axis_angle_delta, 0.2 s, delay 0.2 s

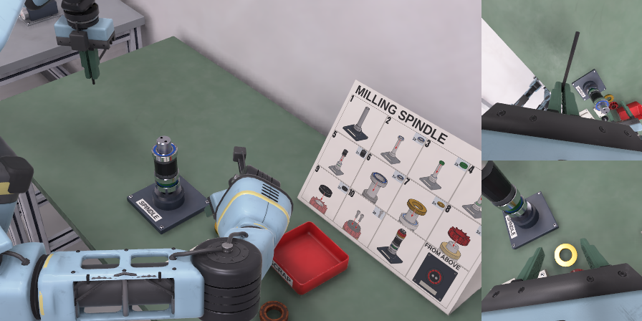R 593 -125 67, 16 62 -77, 97 -25 0, 71. L 496 216 272, 1 0 -100, 66 -75 1, 4. Base. Camera -9 -892 1006, 49 59 -64, 77 -64 1

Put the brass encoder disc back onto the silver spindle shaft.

right position: 0.0 0.0 -2.0; rotation: -0.56 -0.59 -0.58 0.2
left position: 0.0 0.0 0.0; gripper: 0.0
